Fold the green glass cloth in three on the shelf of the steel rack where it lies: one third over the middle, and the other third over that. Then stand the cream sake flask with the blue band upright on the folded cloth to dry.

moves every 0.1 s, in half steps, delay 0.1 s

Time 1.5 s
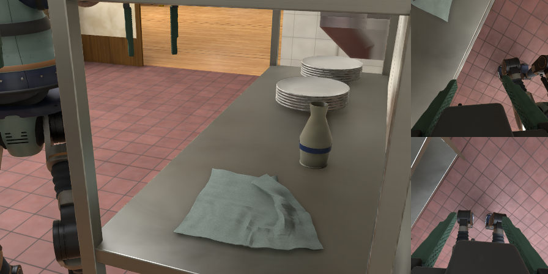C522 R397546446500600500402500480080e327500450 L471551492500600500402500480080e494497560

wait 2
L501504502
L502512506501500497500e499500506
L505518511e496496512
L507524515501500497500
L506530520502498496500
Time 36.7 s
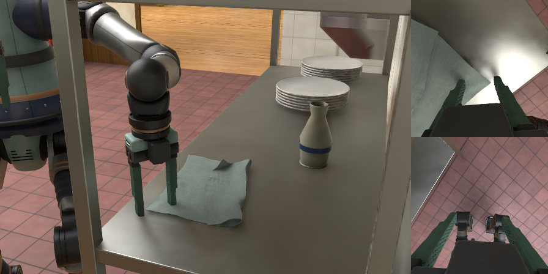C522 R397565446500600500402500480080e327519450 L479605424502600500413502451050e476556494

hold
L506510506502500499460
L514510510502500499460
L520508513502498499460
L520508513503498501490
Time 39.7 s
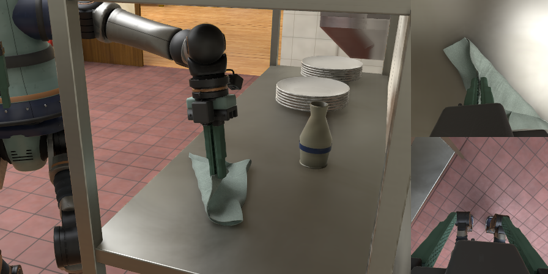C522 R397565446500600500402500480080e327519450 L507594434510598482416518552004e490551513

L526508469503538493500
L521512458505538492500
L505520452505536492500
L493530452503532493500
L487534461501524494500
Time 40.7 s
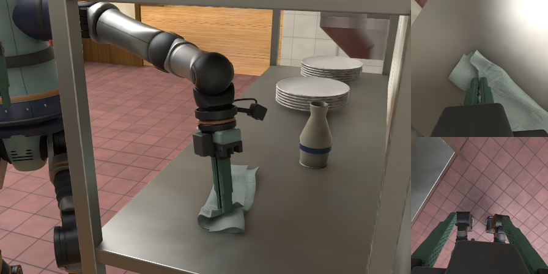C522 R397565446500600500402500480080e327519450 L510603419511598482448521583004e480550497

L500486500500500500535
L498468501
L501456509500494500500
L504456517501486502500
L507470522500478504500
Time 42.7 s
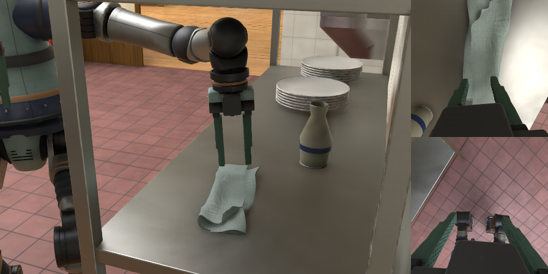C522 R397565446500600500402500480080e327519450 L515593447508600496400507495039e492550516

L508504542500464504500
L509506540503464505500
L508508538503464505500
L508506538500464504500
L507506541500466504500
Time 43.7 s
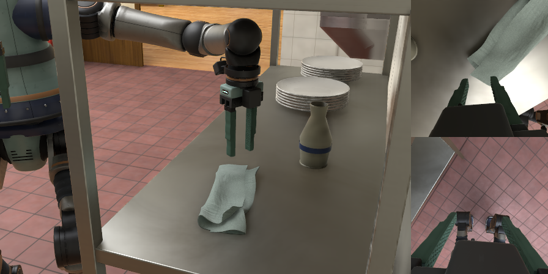C522 R397565446500600500402500480080e327519450 L518596466501600500420500440039e497549533

hold
L499500503500498500500
hold
hold
L501502502500510500500
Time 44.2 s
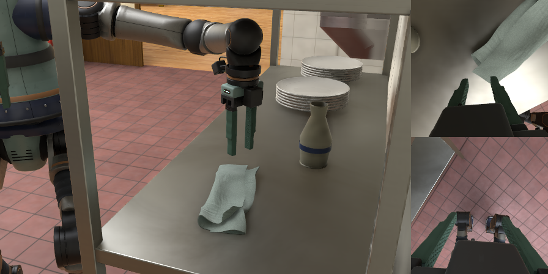C522 R397565446500600500402500480080e327519450 L518596467500600500422500437039e497548534

L500504500500520500500
L500506500501526502500
L500508500501528502500
L500508500498530501500
L498508501498530501500
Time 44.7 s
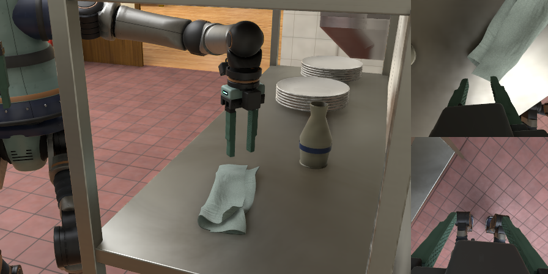C522 R397565446500600500402500480080e327519450 L519598467500600501411500454039e497549534

L500506500500528500500
L500504500500526500500
L500504500500522500500
L500504500500516500500
L500502500500510500500
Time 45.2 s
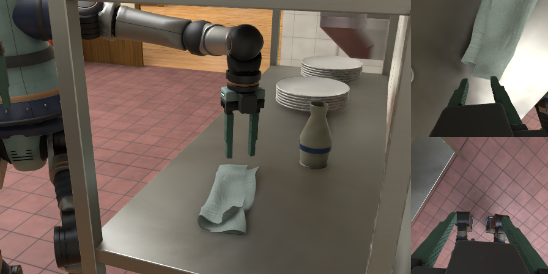C522 R397565446500600500402500480080e327519450 L518599467500600500403500477039e497549534

hold
hold
L500502500
L500516500
L497528499497500499500
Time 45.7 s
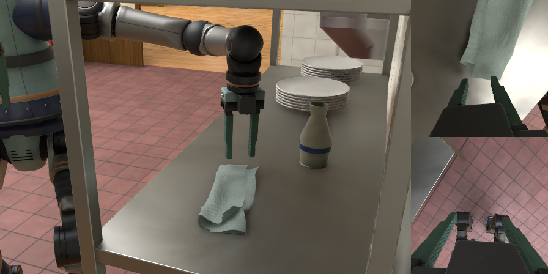C522 R397565446500600500402500480080e327519450 L518601467500600500402500479039e497549534

L497532499
L500526500
L500520500
L500514500
hold
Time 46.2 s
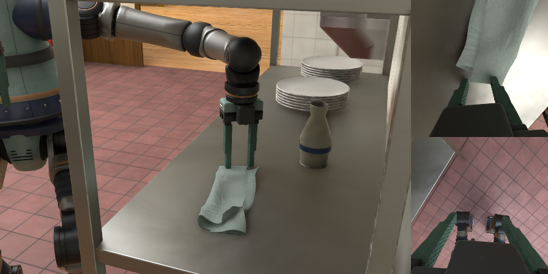C522 R397565446501600500402500480080e327519450 L518605467500600498402499479039e497550536

L500510500
hold
hold
L493510500502500499490
L485508498503500501490
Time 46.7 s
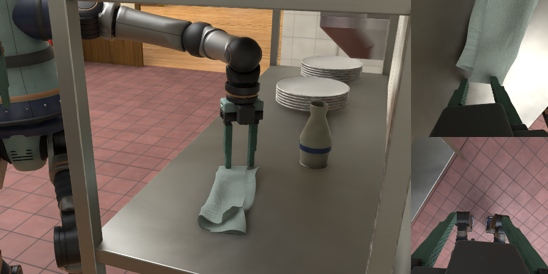C522 R397565446500600500402500480080e327519450 L518605467499600498402499479036e497550536

L481508496503500501490
L481508496502498499490
L485508498500500500490
L493508500500500500490
L496508500501500502492
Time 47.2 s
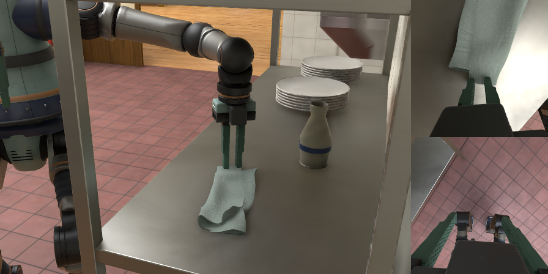C522 R397565446500600500402500480080e327519450 L514605466499600498402499479010e497550536

L498508501503500501495
hold
hold
hold
L501498502
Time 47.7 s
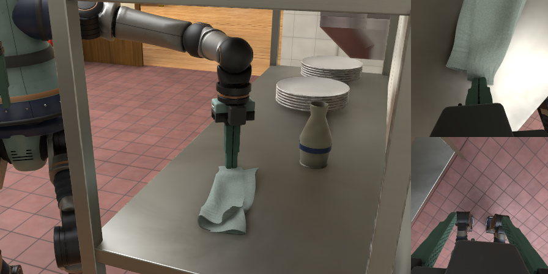C522 R397565446500600500402500480080e327519450 L513605466499600499402499479000e497551536

L501486502
L500474500
L500468500
L500480500
hold
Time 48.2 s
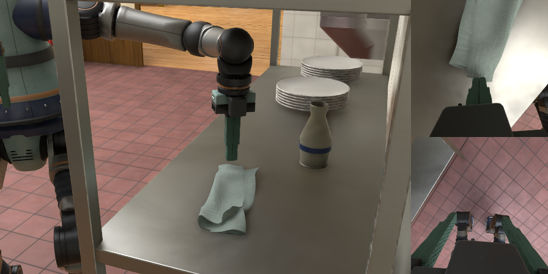C522 R397565446500600500402500480080e327519450 L514600466499600499402499479000e497550535

hold
L502498499500488500540
L503498498500476500500
L504498495500470500500
L506500494500468500500
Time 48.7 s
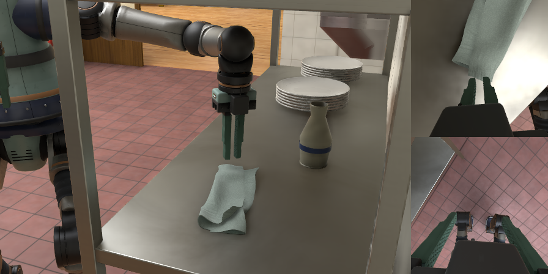C522 R397565446500600500402500480080e327519450 L514599466499600499406499465021e497550534

L507500496500466500500
L505498497502466499500
L505498497502466499500
L505498497500468500500
L505500497500468500500
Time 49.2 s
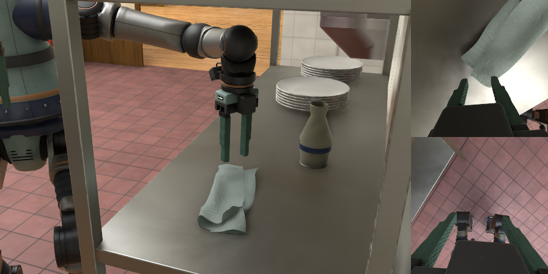C522 R397565446500600500402500480080e327519450 L516599465499600500422499438040e496550533

L505500497500470500500
L505500497500474500500
L503498498502478499500
hold
L502500499500496500500
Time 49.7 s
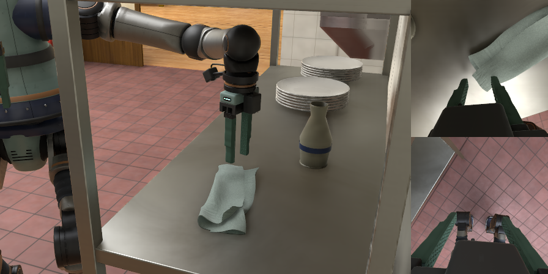C522 R397565446500600500402500480080e327519450 L517599464500600500437500423040e496551531

hold
hold
L499504498
L497516495497502499500
L496530493496502500500
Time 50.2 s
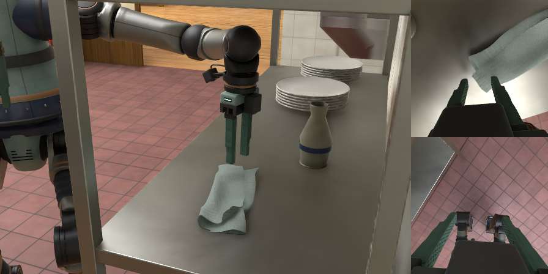C522 R397565446500600500402500480080e327519450 L517600464500600499437499422040e496551531

L498534494
L500530496
L499522498
L498518501
L498514501503500501500
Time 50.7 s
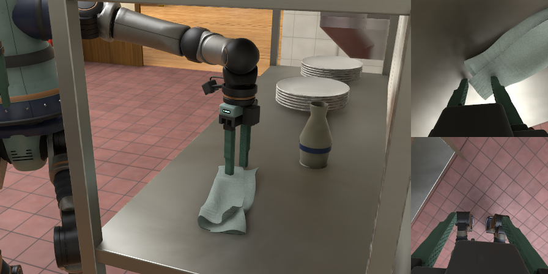C522 R397565446501600499402500480080e327519450 L516605463499600497437497423040e496553532

L498510501
hold
hold
L494510494503500501490
L491508489501500502490
